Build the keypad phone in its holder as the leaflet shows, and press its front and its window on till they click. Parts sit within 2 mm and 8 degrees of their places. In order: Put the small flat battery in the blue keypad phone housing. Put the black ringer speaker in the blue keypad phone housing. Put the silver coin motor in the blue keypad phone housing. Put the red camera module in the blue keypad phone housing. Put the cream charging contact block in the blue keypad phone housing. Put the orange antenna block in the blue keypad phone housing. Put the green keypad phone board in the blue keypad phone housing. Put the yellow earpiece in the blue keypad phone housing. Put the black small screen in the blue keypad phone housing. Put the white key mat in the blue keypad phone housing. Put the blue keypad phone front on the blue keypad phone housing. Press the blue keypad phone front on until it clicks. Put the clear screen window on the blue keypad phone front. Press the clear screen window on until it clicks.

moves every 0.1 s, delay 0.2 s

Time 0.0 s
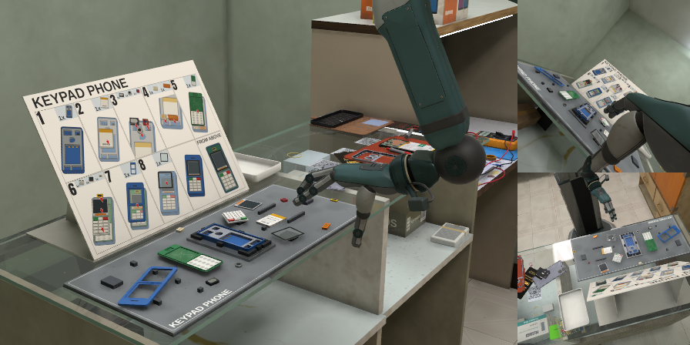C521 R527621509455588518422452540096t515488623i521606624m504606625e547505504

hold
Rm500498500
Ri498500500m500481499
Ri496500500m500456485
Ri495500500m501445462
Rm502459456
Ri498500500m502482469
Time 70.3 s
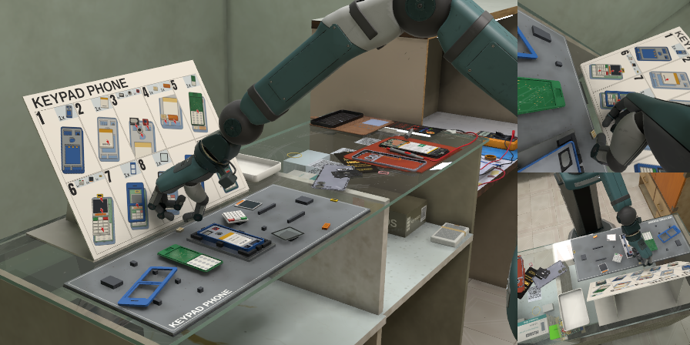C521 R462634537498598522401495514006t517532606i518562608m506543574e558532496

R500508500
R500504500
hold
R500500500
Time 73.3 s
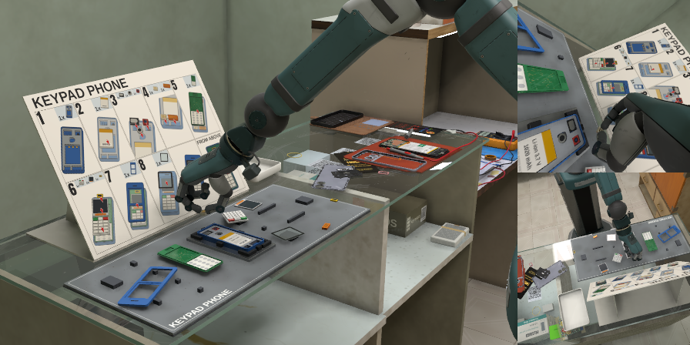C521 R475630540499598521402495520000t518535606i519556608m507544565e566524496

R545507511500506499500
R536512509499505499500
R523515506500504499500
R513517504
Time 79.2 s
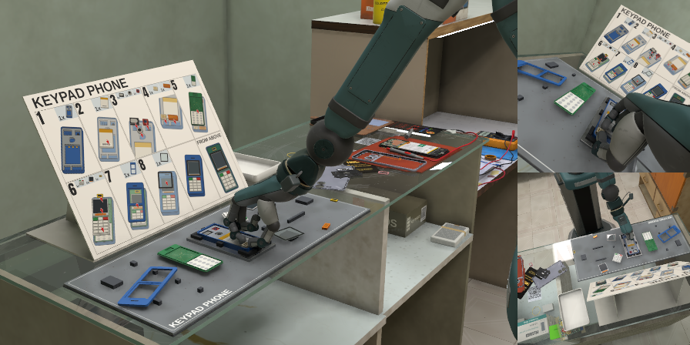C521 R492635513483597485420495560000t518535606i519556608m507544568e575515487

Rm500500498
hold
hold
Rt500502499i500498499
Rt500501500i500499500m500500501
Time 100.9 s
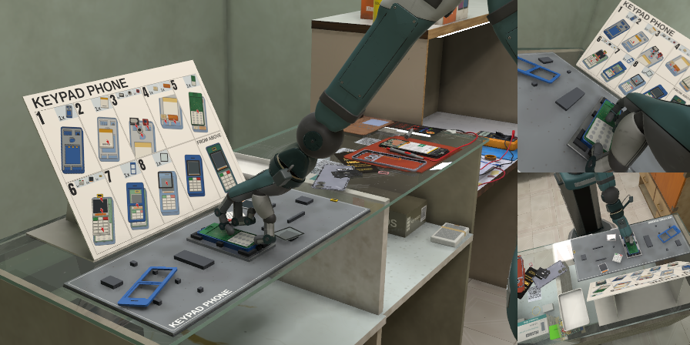C521 R491634517488598486419498559028t516517607i516576608m507544565e575516489

hold
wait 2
Ri501497499m500501499
Rt500501500i500499500m500500499
R500501501t500499500i500501500m500499500
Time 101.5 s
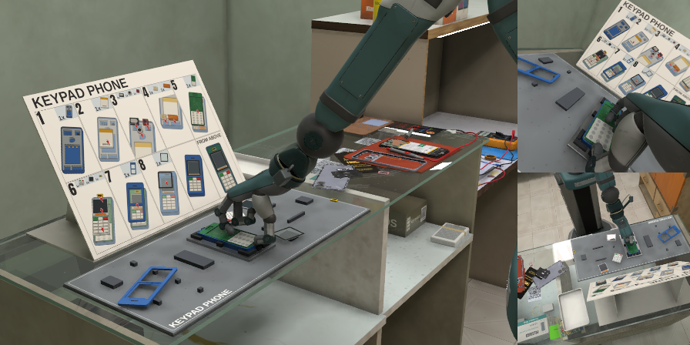C521 R491634517488598486419498559028t516517607i516576608m507544565e575516489

Rt499496501i499503501m500499501
Rt499495504i499505504
hold
Rt499496503
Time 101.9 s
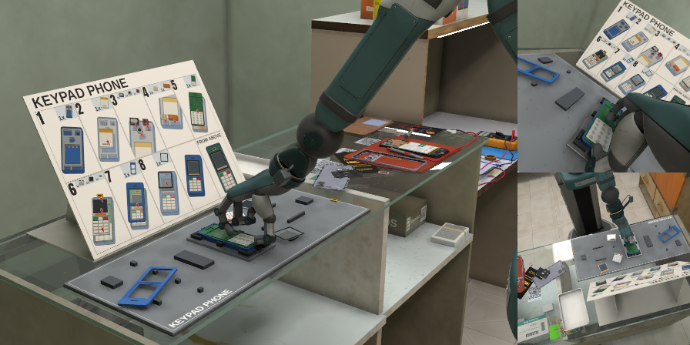C521 R491634518488598487419498559030t516515607i516578609m507543565e575516489

R501502499t499495503
R501500499t499494503
R502498499t499494503
R501496500t499494502
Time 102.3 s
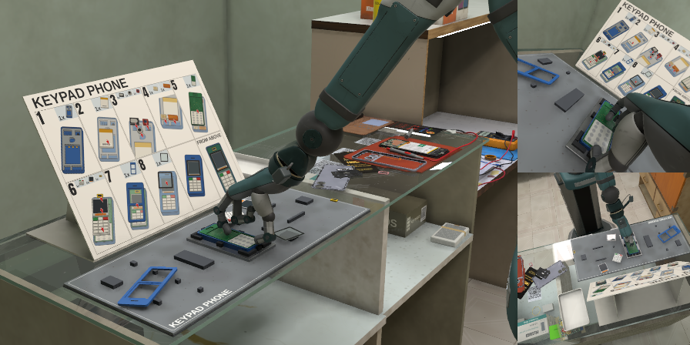C521 R491633518488598486419498559033t515515610i515581612m507543565e575516489

R499491503t500500499m500500503
R498487507t500502499m500500506
R497487512500501499500t500503498m499500506
R496491515500501498500t500502499m499500505
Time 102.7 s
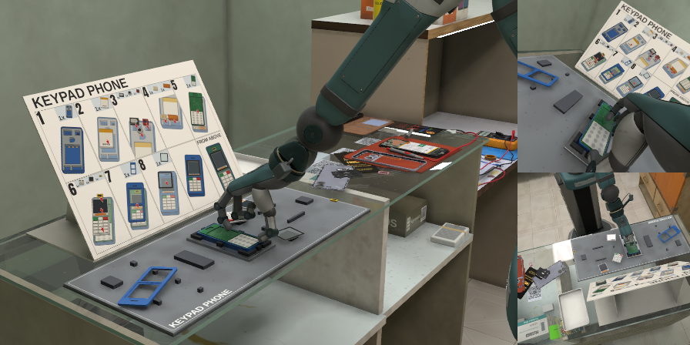C521 R491631518488598487419498559038t515510612i515581612m507543567e576515488

R496496513500501498500
R497499509m500500502
R498499505
hold
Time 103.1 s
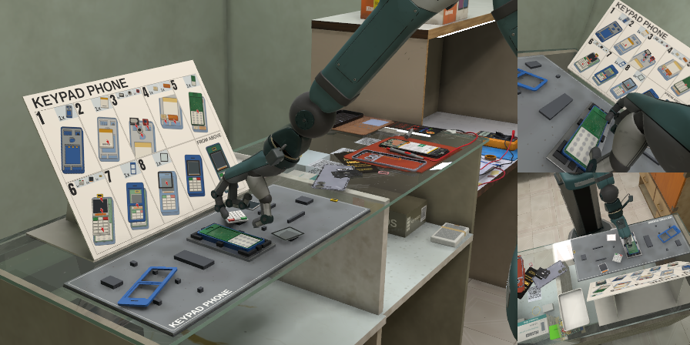C521 R489628523490599487420500560035t515512611i515581612m506543573e577514489

hold
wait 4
Rt502511496i502488496
R499500499t502512496
R498500498
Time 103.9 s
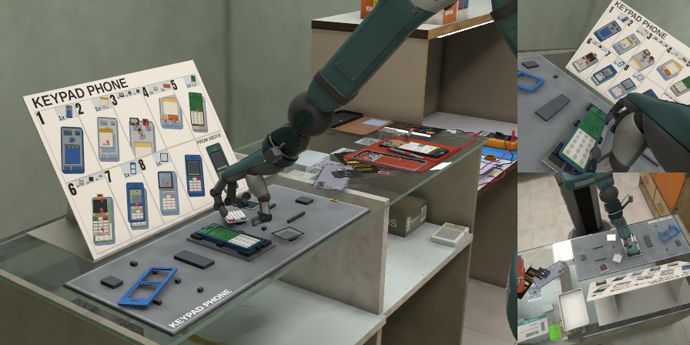C521 R489628524490599487420500560034t515513611i515581612m506543574e577515490

R497500498500500501500t500502499
R497500497t499497499i500496498m500500499
R497501496500500501500t500498500i500498500m500500501
R496504496500500502500t501503500
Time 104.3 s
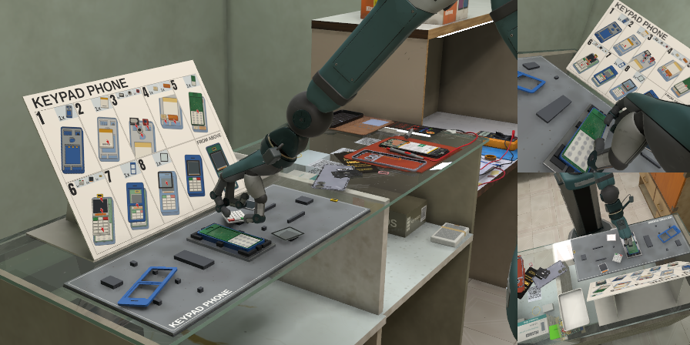C521 R488628524489599487420499560018t517524607i517570608m506543574e576515490

R496507497t501504500
R498511498t500500499i500499499
R499513499t500502499i501497499m500501498
R499512499t500500499i500499500m500501500
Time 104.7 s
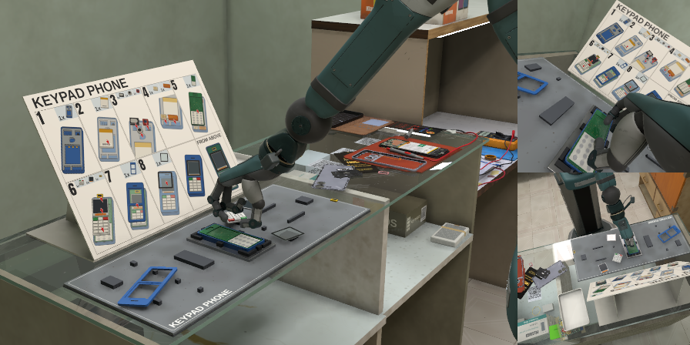C521 R487630522487598487420498560016t517525607i517568608m506543575e575516490

R499509500t500503499i500497499m500500498
R500507500t500501500i499501500m500500501
R501507500t500501501
R501505500
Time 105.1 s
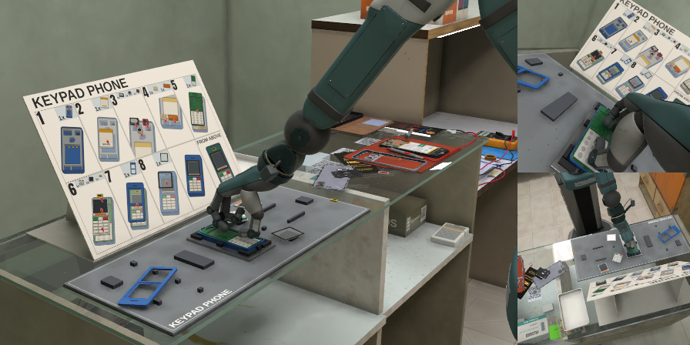C521 R486634522487598487420498560014t517526605i517566607m506544573e572518491

R500503500
hold
R501502499t500499501
R502502499
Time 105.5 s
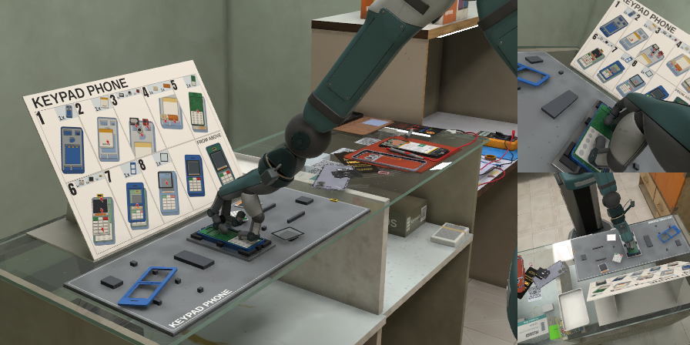C521 R487635522487598487420498560013t517527606i517567607m506544574e571519491

R502502499
R501502498t500498502
R500502498500500501500
R501502500t500497502
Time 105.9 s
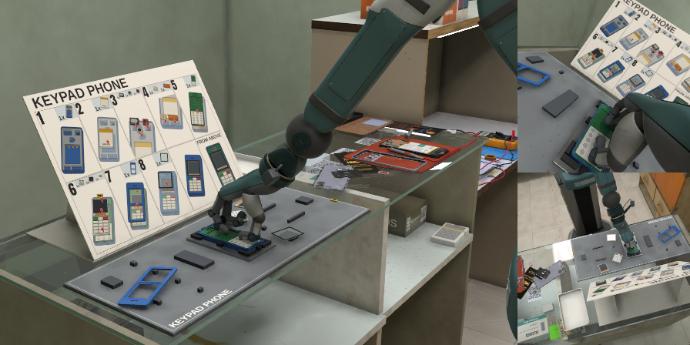C521 R487635521487598487420498560013t517528605i517567607m506544574e572518491

R501503502500500500500
hold
R500504500t500497502
R500506500
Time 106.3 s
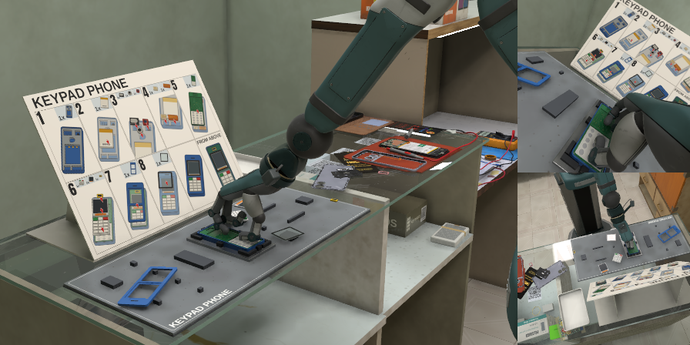C521 R487635522487598487420497560013t518527606i517567607m506544574e572518491

R500509500t499497502
R500509500
R500508500
R500503500t499497504
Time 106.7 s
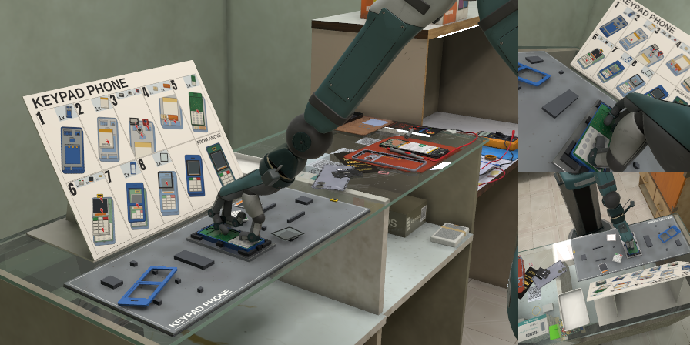C521 R487636522487598487420497560014t518527605i517567607m506544574e571519491

R500497500
R500495500
R501495500
R502492501500500500500t500501499
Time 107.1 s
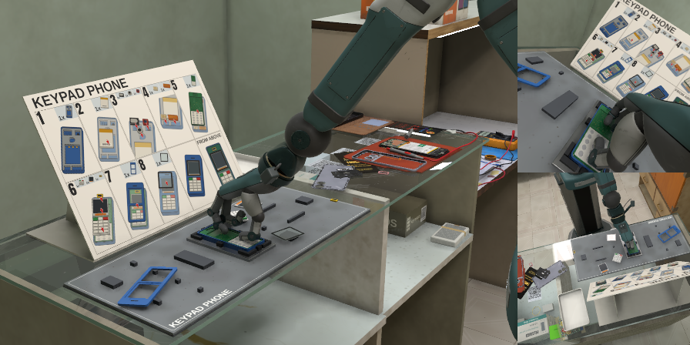C521 R487635522487598487420498560015t517525608i517567607m506544574e572518491

R503488503t500502498
R504484505500500498500
R505484506
R504487505500500498500
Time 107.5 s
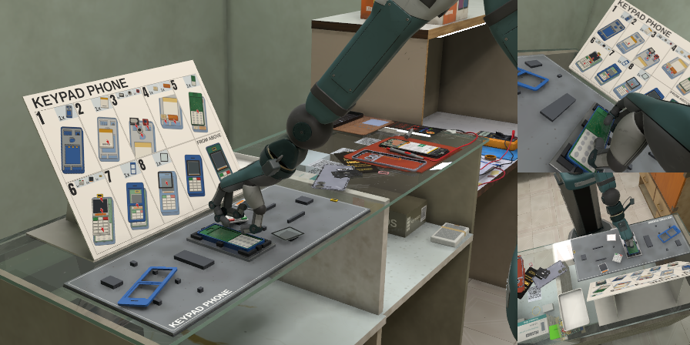C521 R487632522487598487420498560015t517525608i517567607m506544574e574517490

R504492503
R502496502500500499500
hold
hold
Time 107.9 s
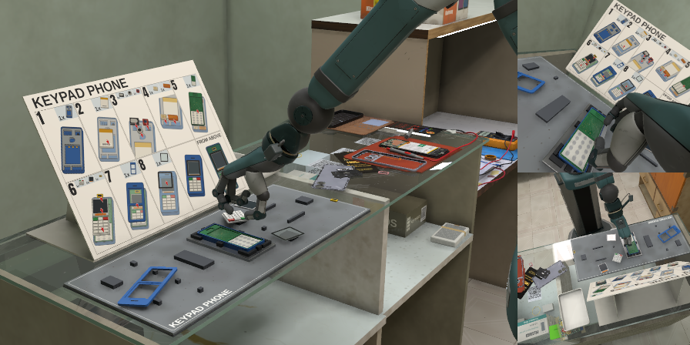C521 R489626524490599487420500560015t517526607i517567607m506544574e577514489

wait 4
R504500504501500500500t500501499i500499500
R509499509502499499500t500503498i500497499m500500498
R517499517504499499500t500501499i500499500m500499500
R524500525506499498500t500502499i500498499m500500499
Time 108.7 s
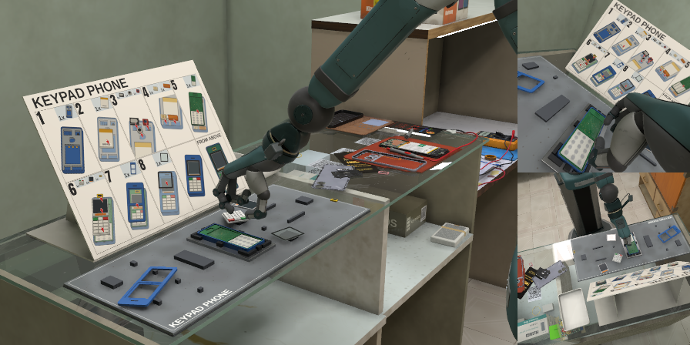C521 R490626525490599487420500560014t517526607i517567607m506544574e578514489

R531501532508498497500t500500501i500500501m500500501
R536502537509498497500t500502500i500498500m500500499
R538503538509499496500t501501501i500499501m500500501
R538503539509499496500t500502500i500498500m500501500
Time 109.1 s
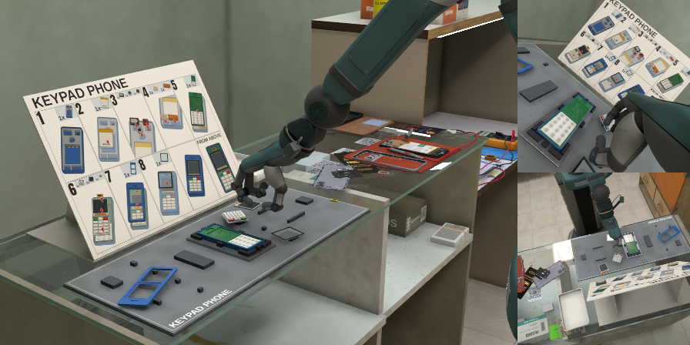C521 R499626534493600495419497559011t517528605i518565607m506543573e582512491

R538504539509499495500t500500501i500500501m500500501
R538504540509499495500
R539505540509499494500m500500501
R538505539509499494500
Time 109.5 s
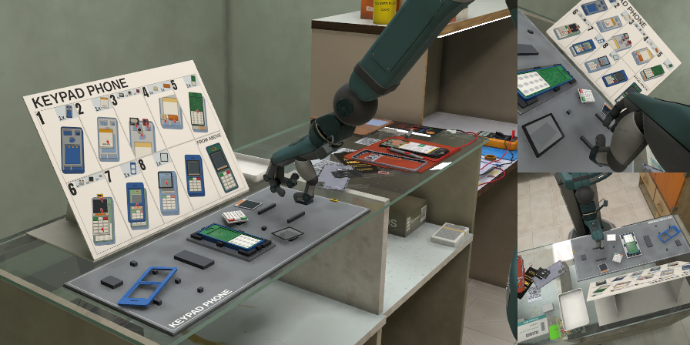C521 R513627548498600507418494557009t517530606i518564608m506544574e587511495

R535507535508499494500i500500499
R530509531507499495500t501501499
R523508523505500496500
R515506515503500497500
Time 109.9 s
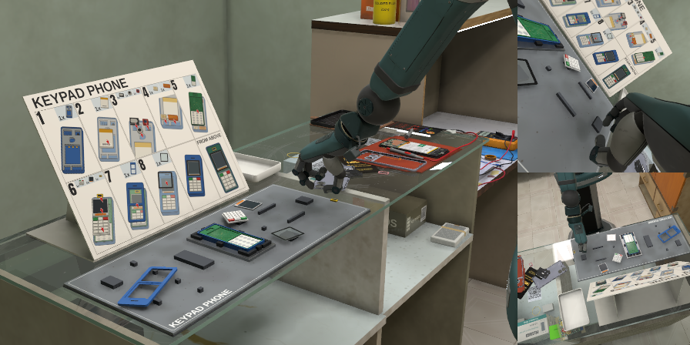C521 R530630566507598520417494555010t517529607i518565608m506543574e591512500

R508503507
hold
hold
hold
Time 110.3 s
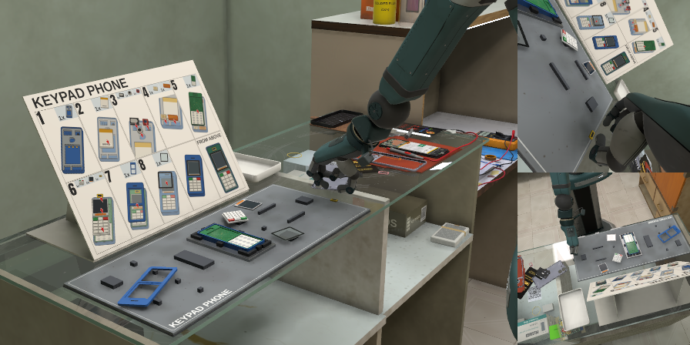C521 R536632572511596525416495554009t518530606i518565608m506543574e591513504

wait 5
R500503501
R500507501
R500511501
R500512501
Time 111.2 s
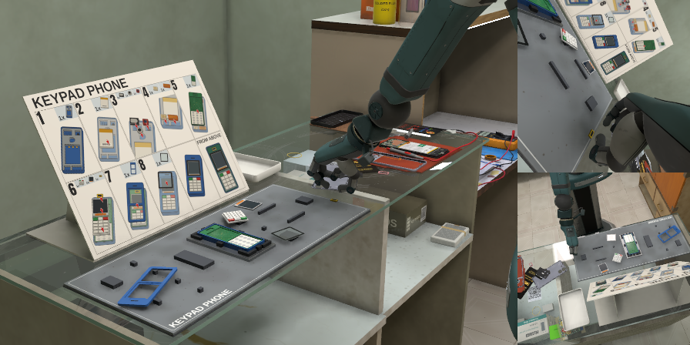C521 R537633573511596525416495554009t518530606i518565608m506543574e591513504

R500511500
R500508500
R500505500
hold
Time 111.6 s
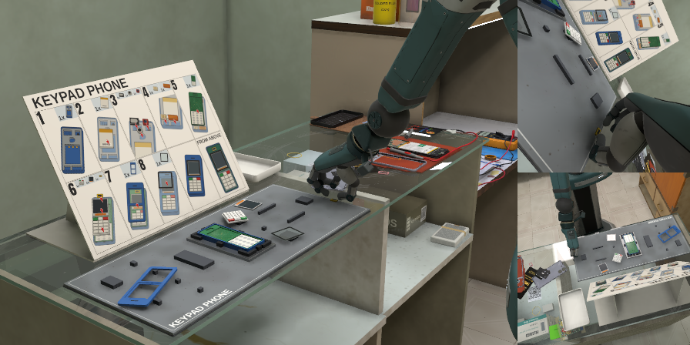C521 R536637573511596525416495554009t518530606i518565608m506543574e589515507

Rt500500501
hold
Rt500504500i501495500
hold
Rt500504500i500495500
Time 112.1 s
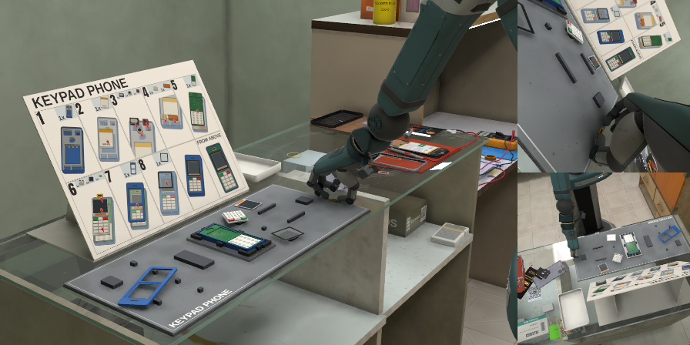C521 R536638573511596525416495554009t518530606i518564608m506543574e588516507

Ri500495500
Ri500495500
Ri500498500
R500501500t500500499i500499499m500500499
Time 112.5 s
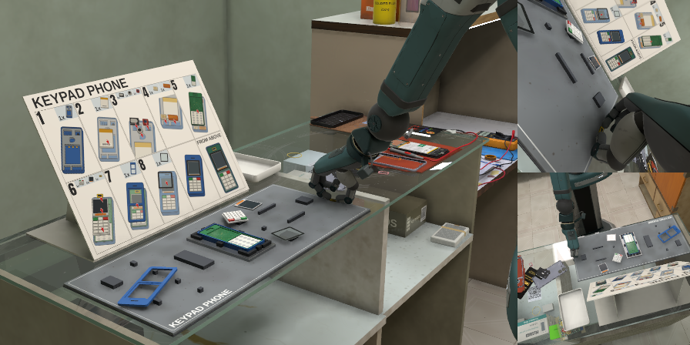C521 R536638573511596525416495554003t518534606i518559608m506543574e588516507

Rt500502498i500497498m500500497
hold
Rt501503499i501496499m500500497
Rm500500497
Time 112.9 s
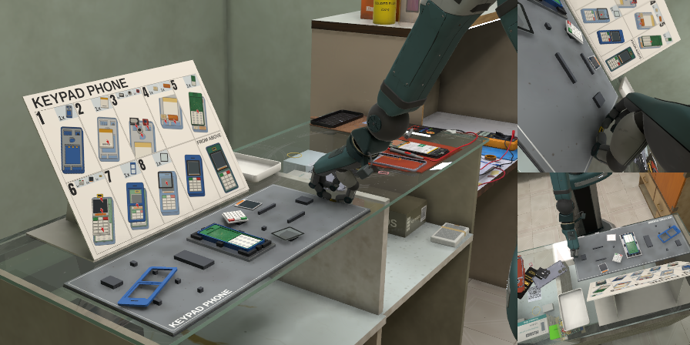C521 R536638573511596525416495554002t518534606i518558608m506544572e588516507

Rm500500497
Rt500503499m500500497
hold
Rm500500497
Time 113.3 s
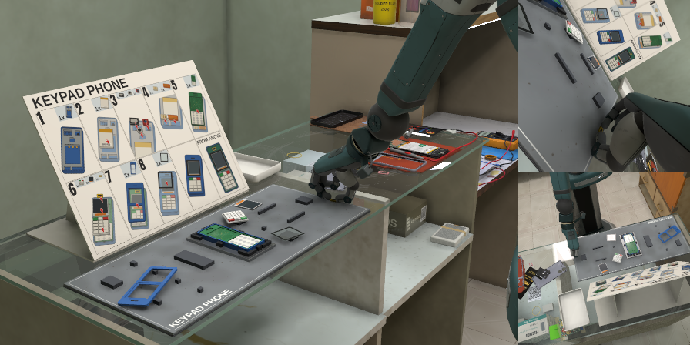C521 R536638573511596525416495554002t518534606i519558608m506544569e588516507

hold
R500500500
R500498499m500501498
R500496497
R500495493
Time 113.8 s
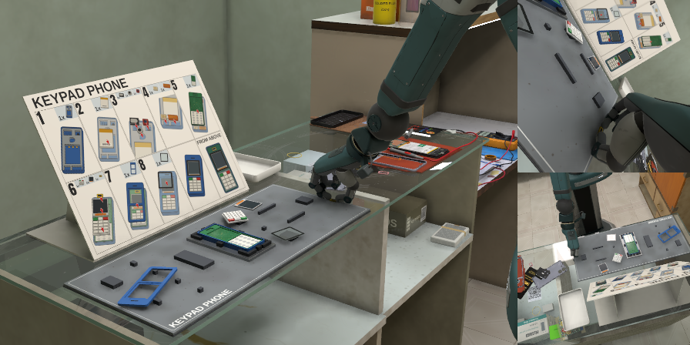C521 R536638573511596525416495554002t518534606i519558608m506544566e588516507

R500497488500498500500
R500500484
R499502487500498500500t500502499i500497498m500500501
R499504492m500499502
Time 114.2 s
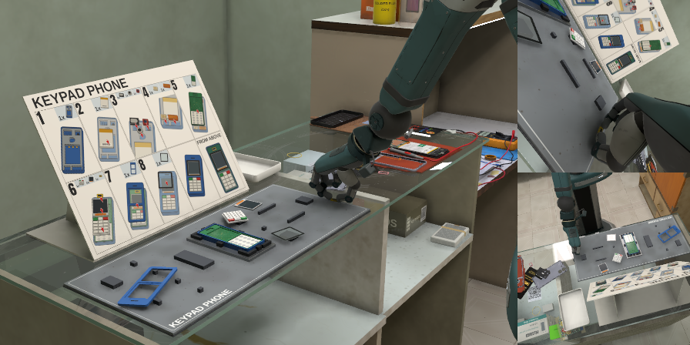C521 R536637570510596525416495553003t518534607i519558608m506545564e589515505

R500504497i500498499m500499503
R500504499500499500500
R500502499505494498500m500500502
R500501499510488495500
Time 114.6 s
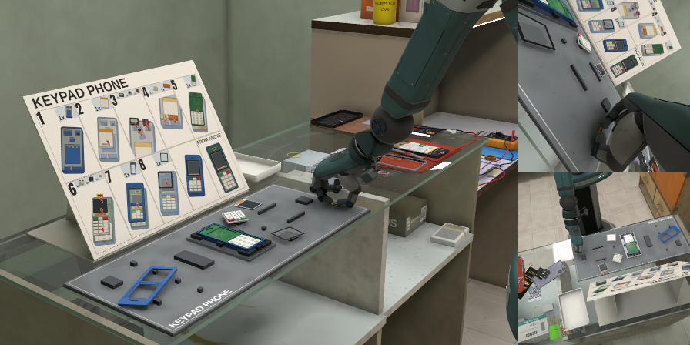C521 R536638567510596526415495552002t518533607i518558608m506544566e589514504

R500501499514484493500
R500501498517482493500
R500501498519483493500i500497498
R500501498518485495500i501496498m500500499
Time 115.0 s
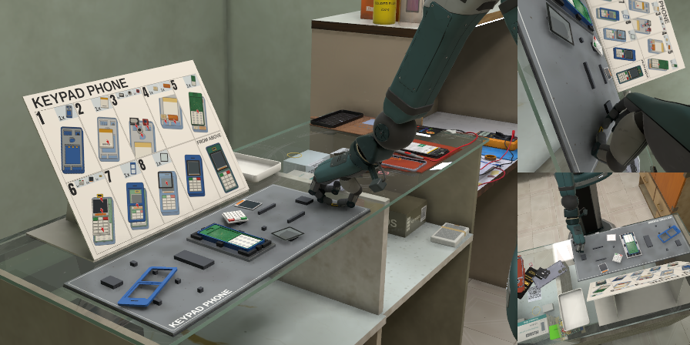C521 R536638567511590542407495535002t518534606i518558608m506544568e588514504

R500501499512491497500
Rm500501498
Rm500501498
hold
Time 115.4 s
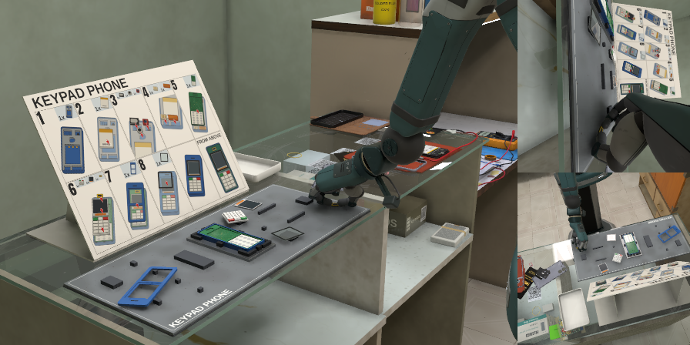C521 R536637567507579561402495518002t518534606i518558608m506544567e587515505

Ri500497498
Rt500501500i500499500
Rt500499500i500501500m500500501
Rt500496500i500503500
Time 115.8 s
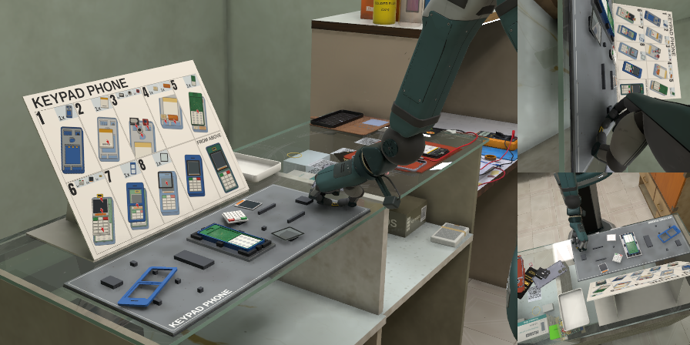C521 R536637567507579561402495518003t518534606i518558608m506545565e587515505

Rt500495500i500505500
hold
hold
Rt500498500i499502500
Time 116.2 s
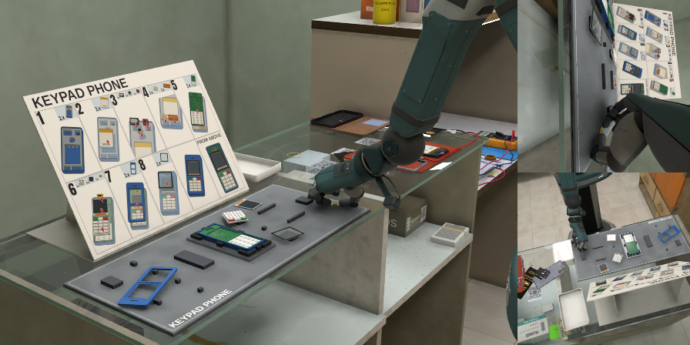C521 R536637567507579561402495518008t517530606i518561608m506545566e587515505

Rt500498501
hold
R500499500
R500497500
R500494500i500499500
R500492500499501501500t500502500i500501500m500499504
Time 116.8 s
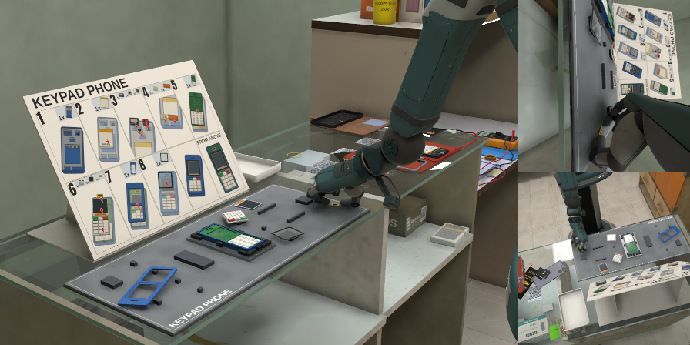C521 R536637567507579561402495518011t517528606i518564608m506545566e587515505

R500490500498503502500m500499505
R500491501494507505500i500501500m500500505
R501493502490511508500m500500504
R502495502486516511500m500500503
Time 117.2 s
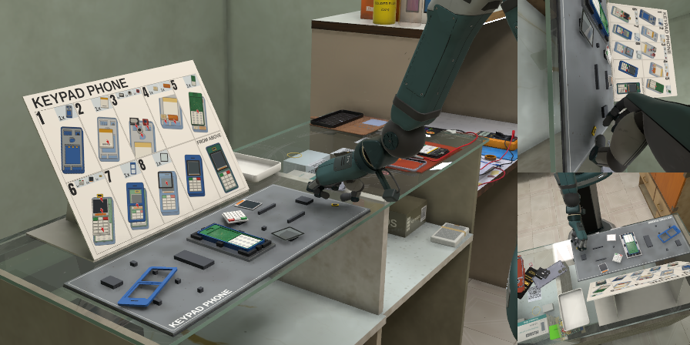C521 R536634567507581559402493521010t517529606i518565608m506544570e589514503

R503498502483519513500
R503499502482521514500m500500501
R503499503482522514500
R503499503482522514500i500499500
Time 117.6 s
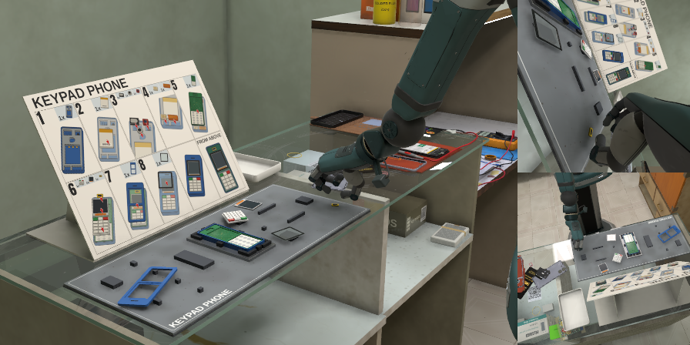C521 R537633567505591542410486541009t517530606i518565608m506544573e591512501

R503499502483522514500
R504499502483523514500
R505500503484523514500
R504501502486521512500
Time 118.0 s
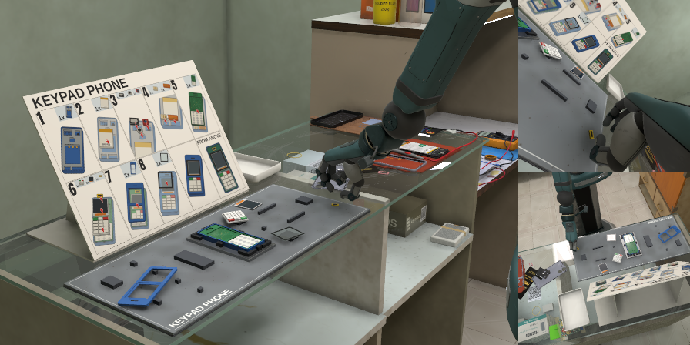C521 R537633567493599515435484574009t517530606i518564608m506544574e593512502

R503502501488518510500
R503501501491513507500
R502501501495508505500
R501501501498504502500
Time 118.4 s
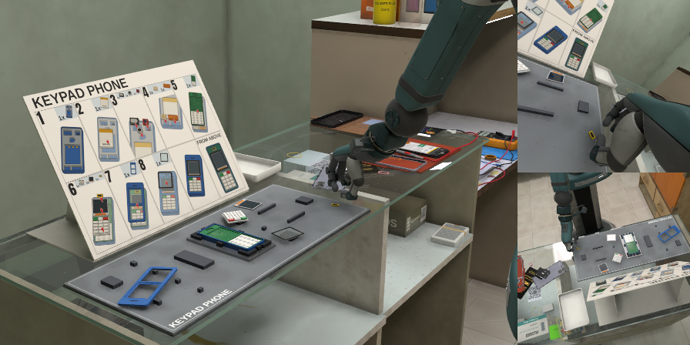C521 R538633567478598499461492592009t517530606i518564608m506544574e594512502

hold
hold
R500499500500500500500
hold
R500500500
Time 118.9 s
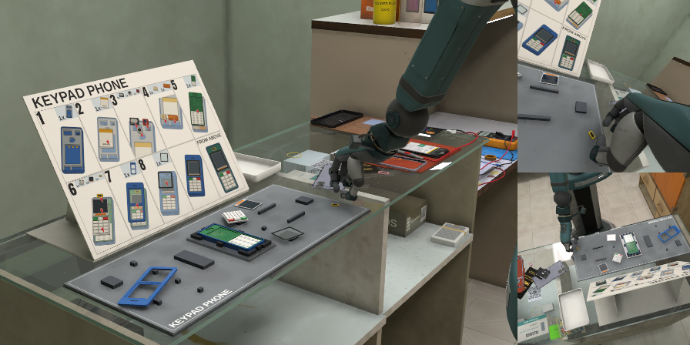C521 R538633567476597497466494594009t517530606i518564608m506544574e594512503

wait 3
R499500499
R498500499
R496503498499501501500
R495506498499501502500
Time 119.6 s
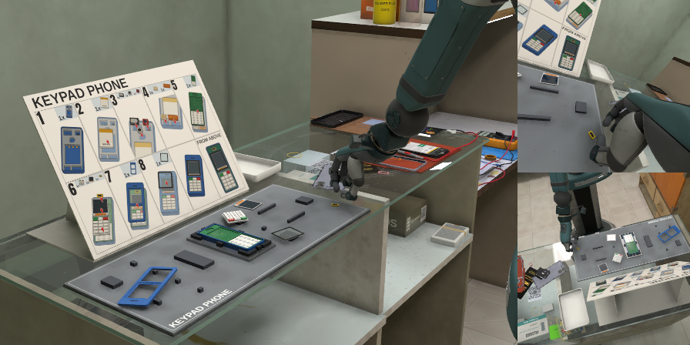C521 R538633567476597497466494594009t517530606i518564608m506544574e594512503

R496509498
R497511498
R498510499500501501500
R499508500
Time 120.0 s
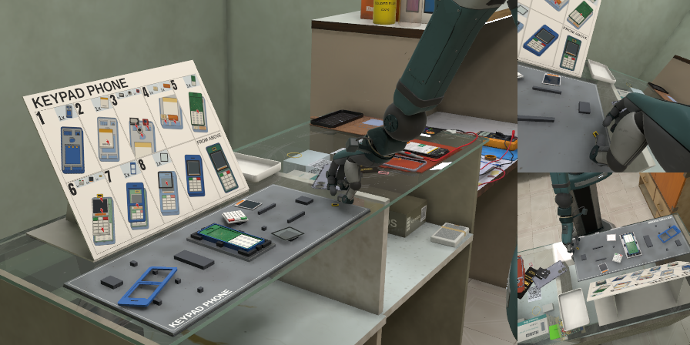C521 R537635566474596496467495594009t517530606i518564608m506544574e592513504

R500504500500500500500
hold
R500501500
Rt500500501
